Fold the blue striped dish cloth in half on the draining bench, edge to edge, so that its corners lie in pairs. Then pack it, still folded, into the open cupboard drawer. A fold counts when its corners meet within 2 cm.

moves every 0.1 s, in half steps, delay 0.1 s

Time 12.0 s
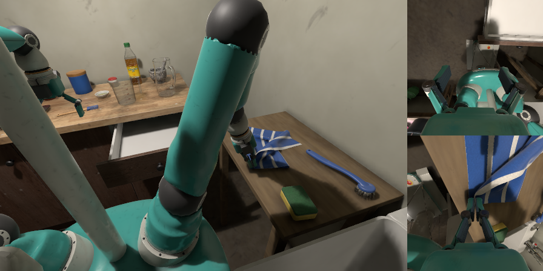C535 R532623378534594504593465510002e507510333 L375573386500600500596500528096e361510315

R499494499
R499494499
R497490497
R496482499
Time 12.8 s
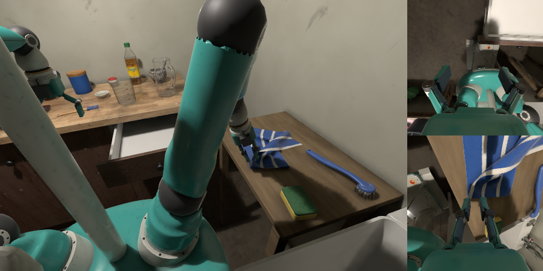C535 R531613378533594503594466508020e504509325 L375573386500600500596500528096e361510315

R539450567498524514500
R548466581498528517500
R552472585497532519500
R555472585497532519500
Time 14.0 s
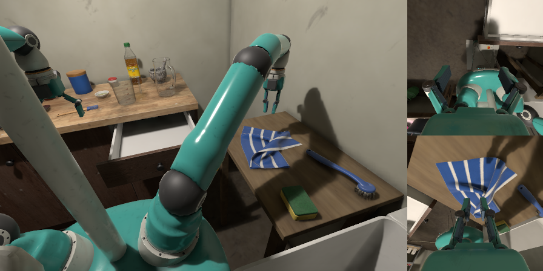C535 R557593425496599490588499453020e522534368 L375573386500600500596500528096e361510315

R503498500
hold
hold
hold
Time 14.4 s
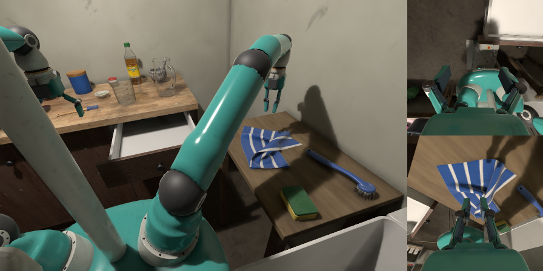C535 R558593425496599490588498452020e522536370 L375573386500600500596500528096e361510315

hold
R506522505503498500500
R513550512506496500500
R518574516507494498500
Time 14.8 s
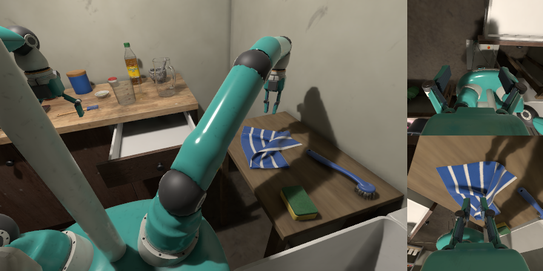C535 R559597426497600491588499453020e523537370 L375573386500600500596500528096e361510315

R521580519510492495500
R518580519511492497500
R516574518510492498500
R513562512506496497500
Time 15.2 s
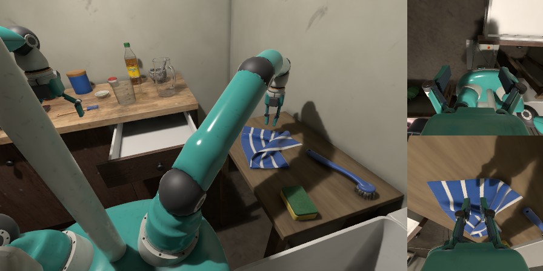C535 R563614430499600498591500458020e526541372 L375573386500600500596500528096e361510315

R507550507503498497500
R501538501
R501528499
R501514499
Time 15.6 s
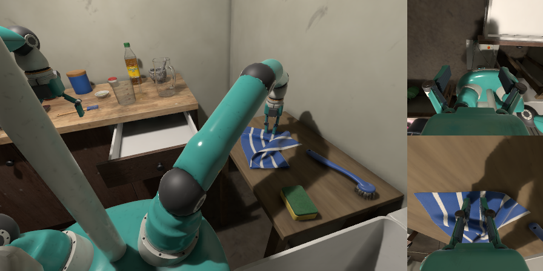C535 R564625432500600499591500459020e527545374 L375573386500600500596500528096e361510315

hold
hold
R498504514500488500500
R493504529503476500500
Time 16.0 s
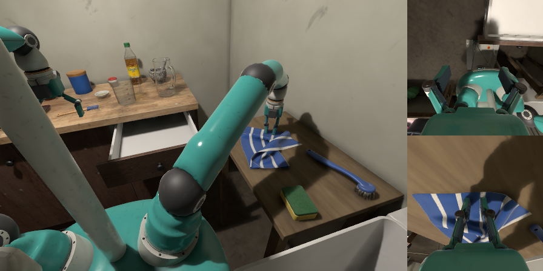C535 R564625432500600500592500460020e528546374 L375573386500600500596500528096e361510315

R489502536503472500500
R489502536500472500500
R488502535500470500500
R485502535503470500500
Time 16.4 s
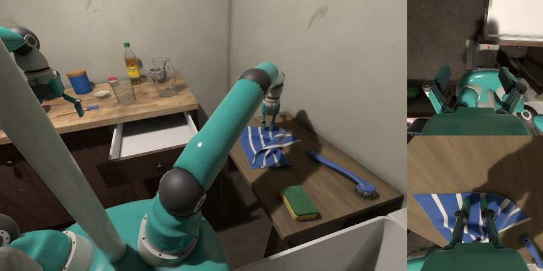C535 R562625439500600501598500480020e527550378 L375573386500600500596500528096e361510315

R483502533503472500500
R482502532501472501500
R480502531501472501500
R481498526503474500500
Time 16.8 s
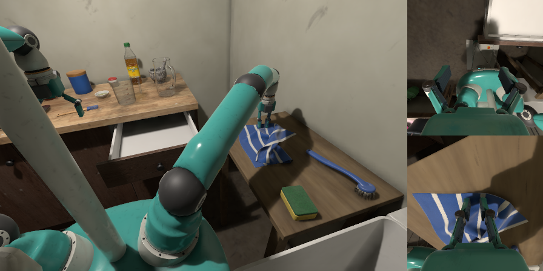C535 R559625446500600503600500501020e525555382 L375573386500600500596500528096e361510315

R487474518
R494444503500496500500
R498422482496504502500
R495416461492510500500
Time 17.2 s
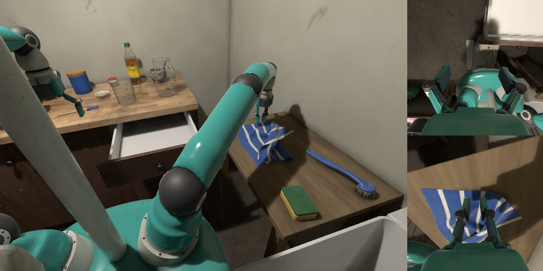C535 R556618449500600503600500509020e523555384 L375573386500600500596500528096e361510315

R491422438486518501500
R488430418479526502500
R487436410476528503500
R490440413477526501500
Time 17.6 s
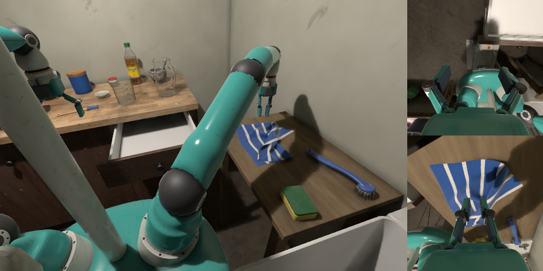C535 R554602434499600491600501494020e522543377 L375573386500600500596500528096e361510315

R492452428482522502500
R493466448486516501500
R496482472492508500500
hold
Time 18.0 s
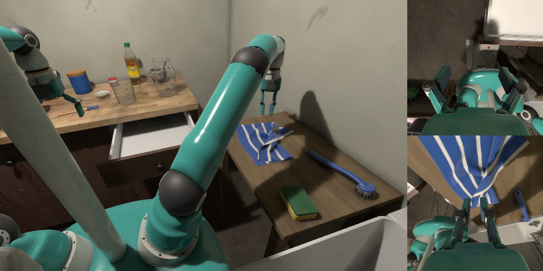C535 R553593421496598480598500480020e521535369 L375573386500600500596500528096e361510315

hold
hold
hold
R523512507506514497500
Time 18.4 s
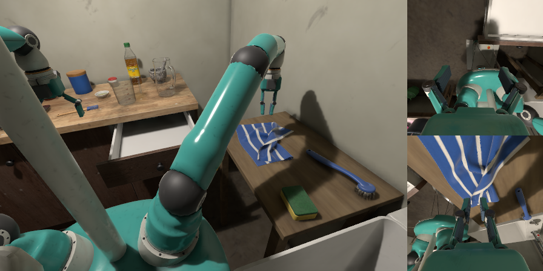C535 R553593420496598480598500480020e520534369 L375573386500600500596500528096e361510315

R546526515512528492500
R565538521518538489500
R572542525521544489500
R575544525522546488500
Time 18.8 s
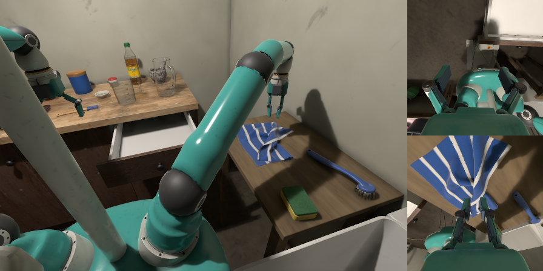C535 R563600424498599490591498458020e524538370 L375573386500600500596500528096e361510315

R576544526522546488500
R576542526522546488500
R575544525521544486500
R562546521518538489500
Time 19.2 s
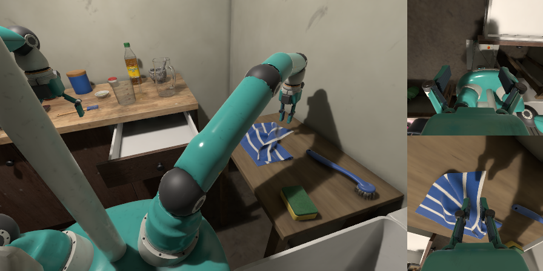C535 R579610430506600505571499430020e530546371 L375573386500600500596500528096e361510315

R548548516514530491500
R529546510510518492500
R513542504
R503536500
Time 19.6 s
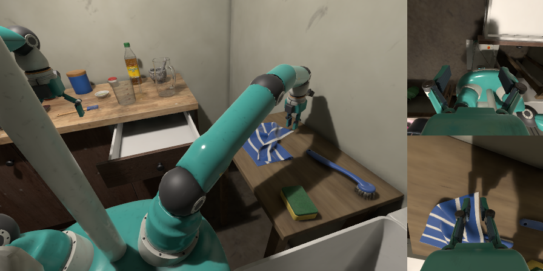C535 R588621433513599512557502418020e534553372 L375573386500600500596500528096e361510315

R500530500
R500518500
hold
hold
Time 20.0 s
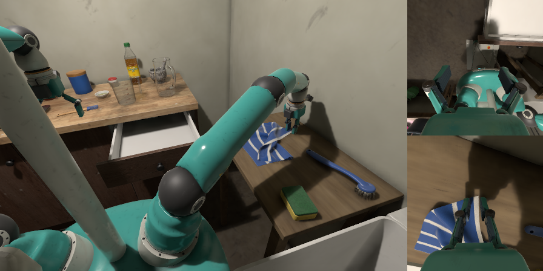C535 R588625433513598512557503418020e535554373 L375573386500600500596500528096e361510315

hold
R499506501499500501480
hold
R497506503
R497506503
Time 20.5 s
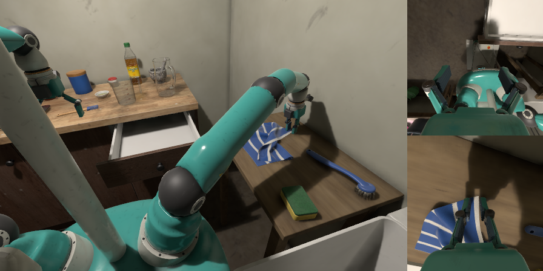C535 R588625433513598512557503418016e535554373 L375573386500600500596500528096e361510315

hold
R499502501
R497496503
R496486504
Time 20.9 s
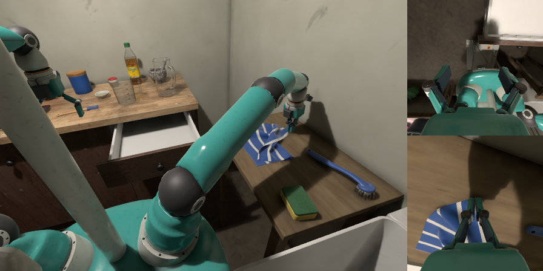C535 R588625434513598512557503418002e535555373 L375573386500600500596500528096e361510315

R496472504
R496464504
R496476502
R500490500
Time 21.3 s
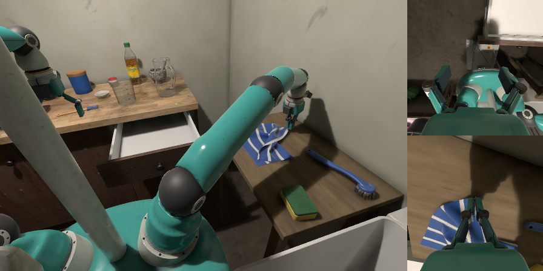C535 R587621435513598512557503418002e534554374 L375573386500600500596500528096e361510315

hold
hold
R485476508499492499500
R467452519496484496500
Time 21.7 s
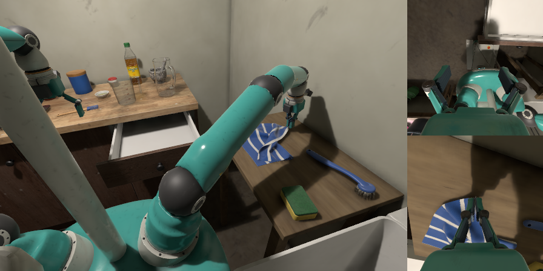C535 R587620435513599512557503418002e533554374 L375573386500600500596500528096e361510315

R450438525493476493500
R442440528491472492500
R436446531490468491500
R431452532490466491500
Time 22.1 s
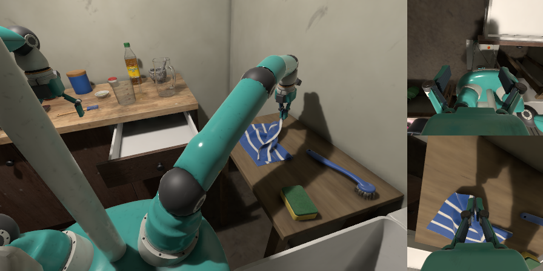C535 R577609440515598509569496428002e527548375 L375573386500600500596500528096e361510315

R425462529487464491500
R419474527487462491500
R416490524487460491500
R416502521488460489500
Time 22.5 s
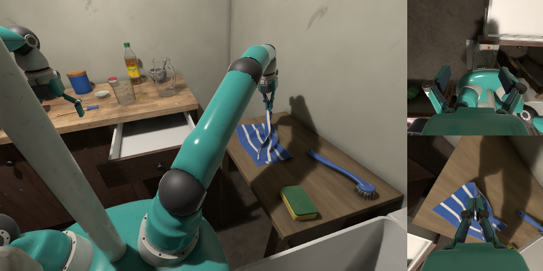C535 R561601446521598505585485450002e519542378 L375573386500600500596500528096e361510315

R417518514488462489500
R420530508488464492500
R424542504488466492500
R428550502490468493500
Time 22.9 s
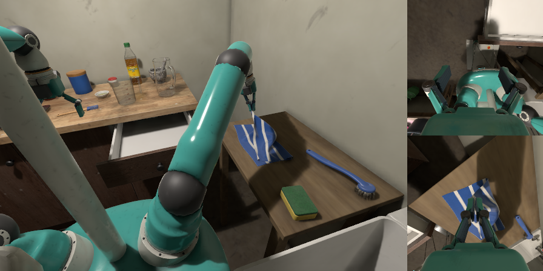C535 R543605450527596504594474479002e511537378 L375573386500600500596500528096e361510315

R432556500491470492500
R436558499493472493500
R450552498493478496500
R466542499494486497500
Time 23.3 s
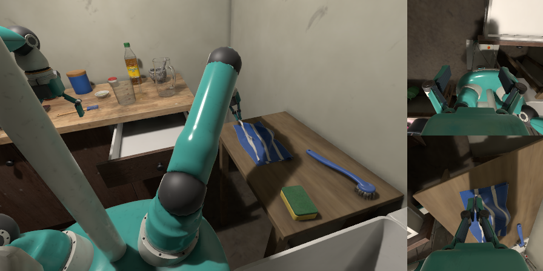C535 R528617450533594504594467503002e506536381 L375573386500600500596500528096e361510315

R483524498499492499500
hold
R500496497500500500500
hold
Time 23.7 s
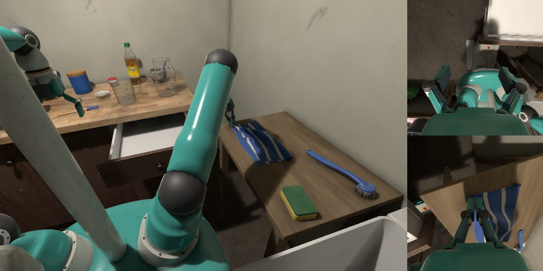C535 R523623450534594504593466510002e504537382 L375573386500600500596500528096e361510315

R500498500
R500496500
R493486499501496496500
R486478498502492491500
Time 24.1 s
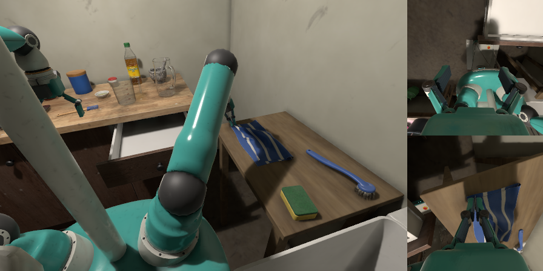C535 R523623450534594504593466510002e504537383 L375573386500600500596500528096e361510315

R481482497501490490500
R480494495501488490500
R484506497501490490500
R489514498501492493500
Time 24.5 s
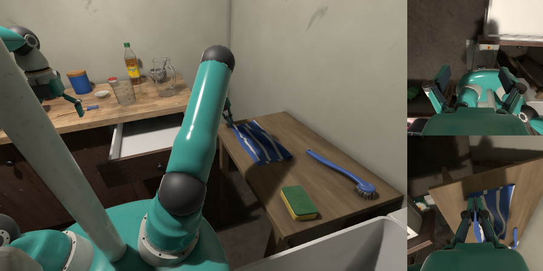C535 R519620449540591508590460516002e502534381 L375573386500600500596500528096e361510315

R493510499
R499502499
hold
hold
hold
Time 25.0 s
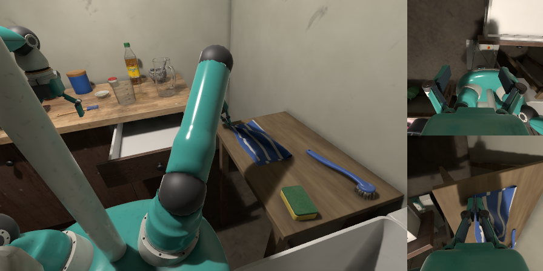C535 R518623449542590509588457519002e501535381 L375573386500600500596500528096e361510315

R501496499500500500518
R501494499
R499490499
R499488499
R496486499
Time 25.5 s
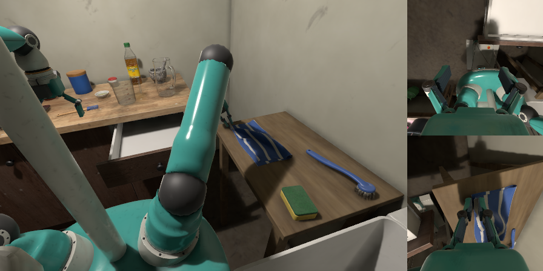C535 R517622449542590509588457519019e501534381 L375573386500600500596500528096e361510315

R496482499
R494464497
R494446495
R501434482497502503500
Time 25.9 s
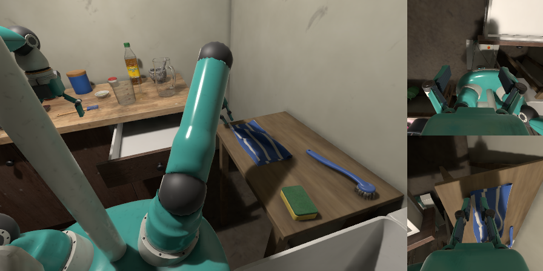C535 R516616449542590509588457519020e500532380 L375573386500600500596500528096e361510315

R512434463496504507500
R530452441494508513500
R544472421491510516500
R550484415490510520500
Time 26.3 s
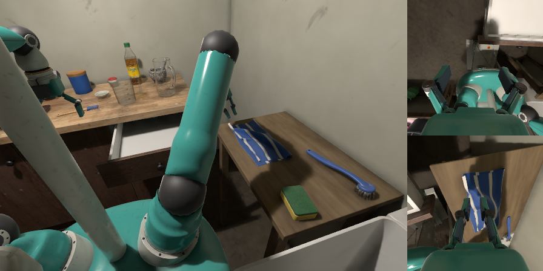C535 R521605439536593504592464517021e502525371 L375573386500600500596500528096e361510315

R550486413490510520500
R550486413490510520500
R550484413488510519500
R550484413488512519500
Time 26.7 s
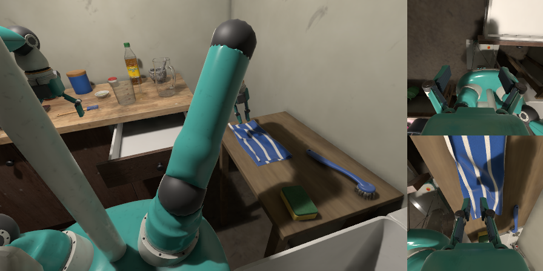C535 R532602420522597495597479512020e509520358 L375573386500600500596500528096e361510315

R548486414488512519500
R548486417488510519500
R547486421490508518500
R537488436492508515500
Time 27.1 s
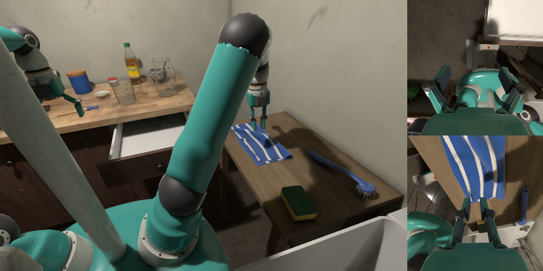C535 R543599402507599486600494505020e513517348 L375573386500600500596500528096e361510315

R525492455493506510500
R513494477
hold
hold
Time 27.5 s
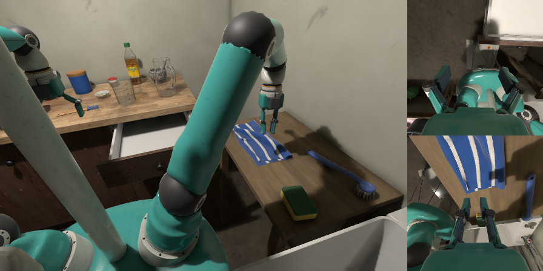C535 R547598394500598483600500502020e514516345 L375573386500600500596500528096e361510315

R500498500500500500500
hold
R499502499
R491518492506494500500
R484538482513486501500
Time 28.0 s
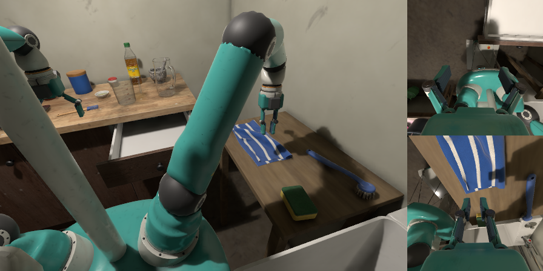C535 R547599394500599483600500503020e514516345 L375573386500600500596500528096e361510315

R478556474517480502500
R475564472517478502500
R478564477517480502500
R484558482513486501500
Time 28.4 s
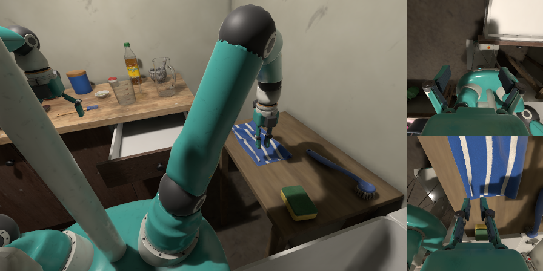C535 R542612388500600495598500517020e512514340 L375573386500600500596500528096e361510315

R489546488507492501500
R496536496
R499530499
R500524500
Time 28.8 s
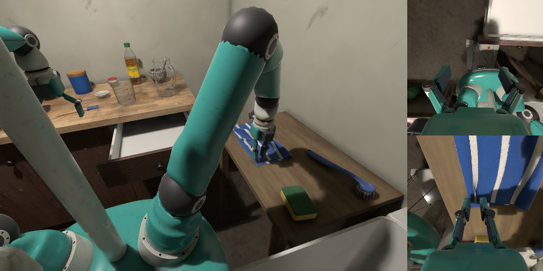C535 R540622387500600500597500523020e513515340 L375573386500600500596500528096e361510315

R500514500
hold
hold
hold
R501496499501498499480
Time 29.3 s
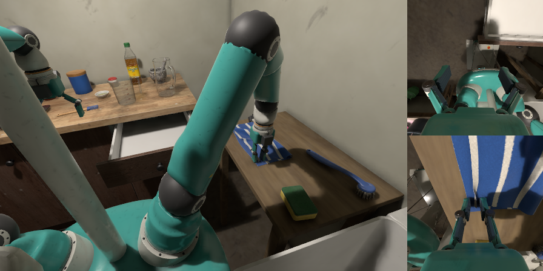C535 R540625387500600500597500522020e515516342 L375573386500600500596500528096e361510315

R500494497
R497492497500500497500
R497492497
R498492496501500496500
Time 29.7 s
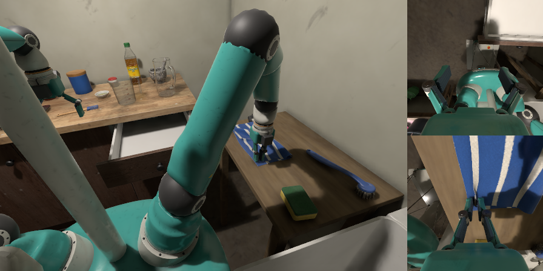C535 R540624386501600500597499523004e514516341 L375573386500600500596500528096e361510315

R497490494502500491500
R491484489503500484500
R486478482506500476500
R483484477507500469500
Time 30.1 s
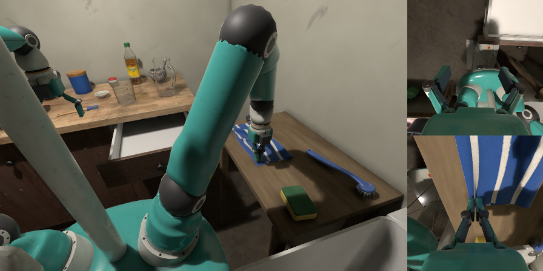C535 R539622385508600502597492523002e512513338 L375573386500600500596500528096e361510315

R480494477507500466500
R485508484506500473500
R492516490505500483500
R497512494
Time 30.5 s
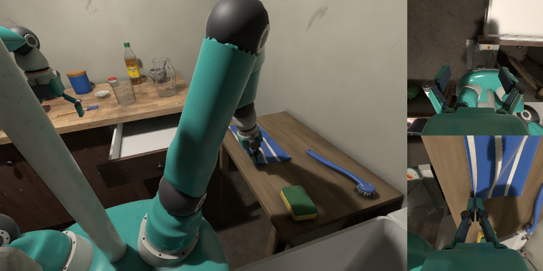C535 R535621381530595507592469522002e507510332 L375573386500600500596500528096e361510315

R499502499
hold
hold
R501496499500500500518
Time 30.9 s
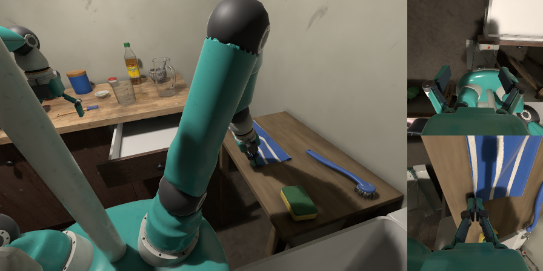C535 R535623380533594508591466522002e507511333 L375573386500600500596500528096e361510315

R501494499
R499492499
R499490499
R499486499
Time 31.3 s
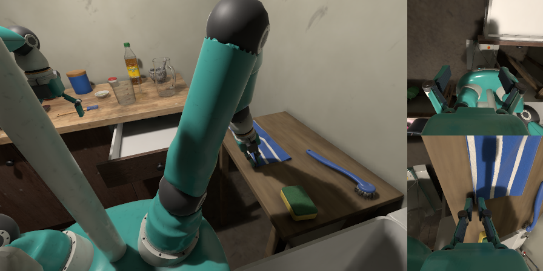C535 R534622380533594508591466522017e507510332 L375573386500600500596500528096e361510315

R497480500
R496460499500502500500
R497442500501506501500
R507440507502526507500
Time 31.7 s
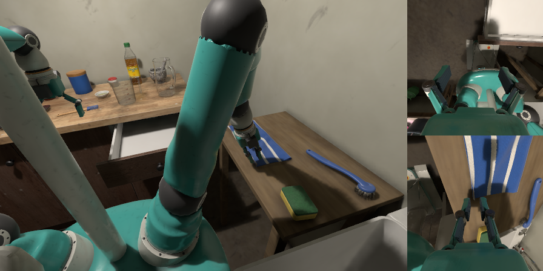C535 R534616380533594508592466521020e505509328 L375573386500600500596500528096e361510315

R519450515501550514500
R525466523501560517500
R527480524501564517500
R527486521502564518500
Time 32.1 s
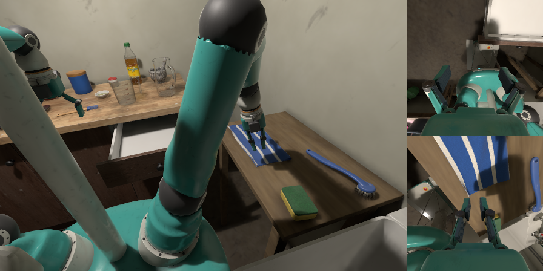C535 R538607384525597498596475486020e504509327 L375573386500600500596500528096e361510315

R529488521502564518500
R529488521501564517500
R528488523501564517500
R528486523502564518500
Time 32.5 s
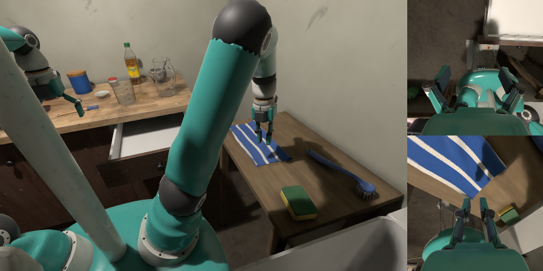C535 R544604389508599491580488442020e509512336 L375573386500600500596500528096e361510315

R528486523502564518500
R528488523501562517500
R527488521502558515500
R521490519502548513500
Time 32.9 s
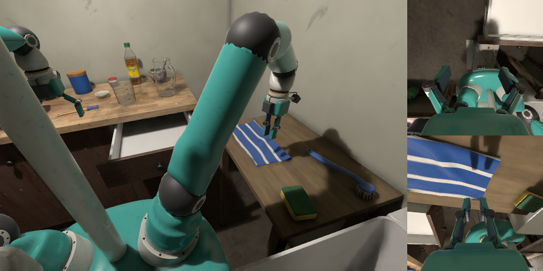C535 R550602394490599492545497411020e515517343 L375573386500600500596500528096e361510315

R516492512500534508500
R509494505502518504500
hold
R499498499500500500500
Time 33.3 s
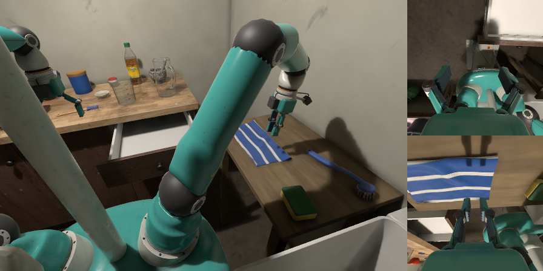C535 R553601396483598496525500403020e519520346 L375573386500600500596500528096e361510315

hold
R500504500500500500518
R501526490501502493500
R500550479503504484500
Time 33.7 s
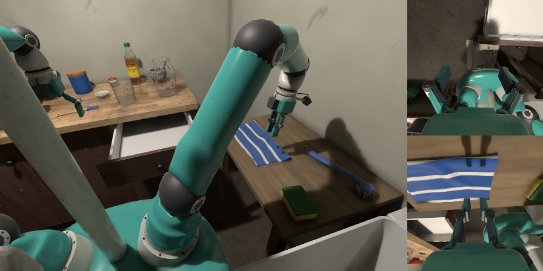C535 R552602396484599496525500403023e519520346 L375573386500600500596500528096e361510315

R500568473505506480500
R500576473505508480500
R500568479503506484500
R501554487502502491500
